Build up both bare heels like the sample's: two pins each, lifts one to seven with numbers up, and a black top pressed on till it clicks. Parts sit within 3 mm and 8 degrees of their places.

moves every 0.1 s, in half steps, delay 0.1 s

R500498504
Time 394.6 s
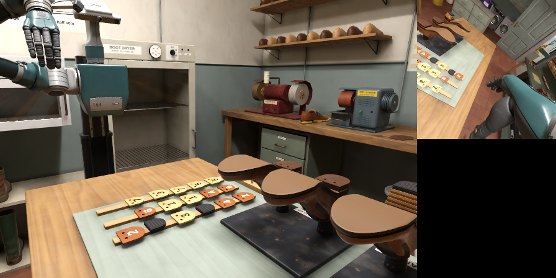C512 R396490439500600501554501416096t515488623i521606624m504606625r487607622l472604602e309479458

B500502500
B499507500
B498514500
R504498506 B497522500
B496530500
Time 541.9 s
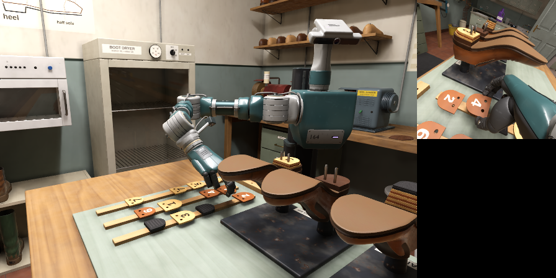C512 R509577437531594512557492418048t515514625i523576625m506579625r490541564l478539558e480527530

R502524501r500500499l501500499
R502510501
Rt499503499
Rt499502499
hold
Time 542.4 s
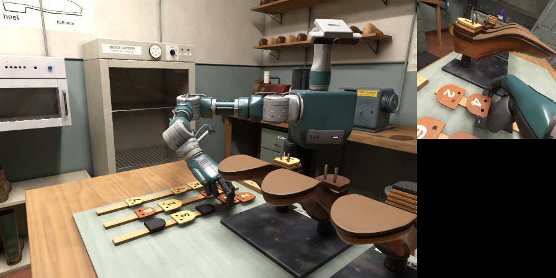C512 R509582437531594512557491418047t516515625i523576625m506579626r490541563l479539557e480527529

R502502501m500498499
R499512502t500504500m500497499
R499516502i500499500
R502514501t500506500r500500499l500500499
R502508501m500496500r500500498l500501498
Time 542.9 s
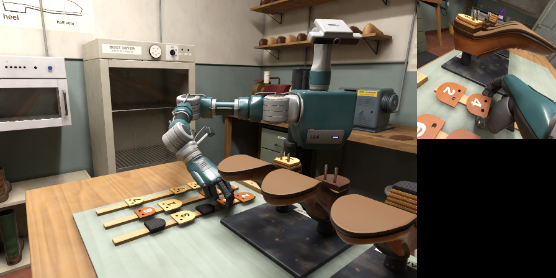C512 R509584437531594512557491418047t515515624i523576625m506579626r490541563l479539557e480527529

R502504501t500504500
Rt500503500m500497500
Rt500502500m500497499l500500501
R501500503r500500501
Ri500501500r500500502
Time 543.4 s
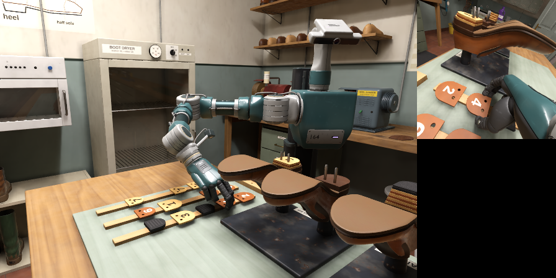C512 R509585437531594512557491418047t515515625i523575625m506579626r490541561l478540556e480527528

hold
Rl501499501
Rt500502500m500498500
Rt500501500m500499500l500501500
Rt500499500m500501500l500501499
Rt500498500i500501500m500501500r500500499
Rt500498500i500502500m500502500
Rt500497500i500503500m500503500
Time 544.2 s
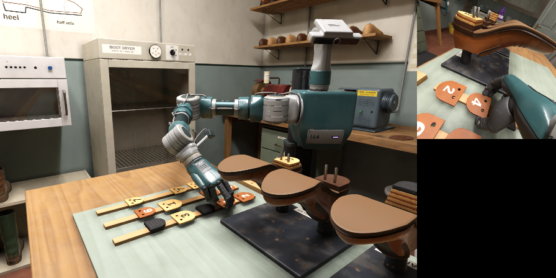C512 R509585437531594512557491418049t516514625i524576625m506580626r490541563l478540557e480527528

Rt500495500i500508500m500505500r500500501l500499501
Rt500496500r500500502l500500502
Rt500498500i500504500l500499502
Ri500501500m500500499r500500502
Rl501500501
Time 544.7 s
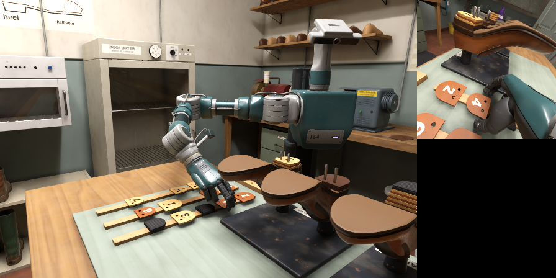C512 R509585437531594512557491418060t515509625i524584625m506585626r490541565l478539559e480527528

Rl501500501
R504498501r500500501
R504492501
R502488501499500502500
R504484501496500511500
R506480502492502521500
R509480505490502528500
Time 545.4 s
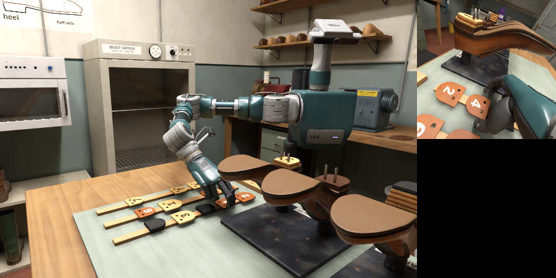C512 R509583437528595511557492418060t515509625i524584626m506584625r490541566l479539559e480527529

R509482505488502532500
R509488503489504530500
R508492503490502526500
R506496502494502517500
hold
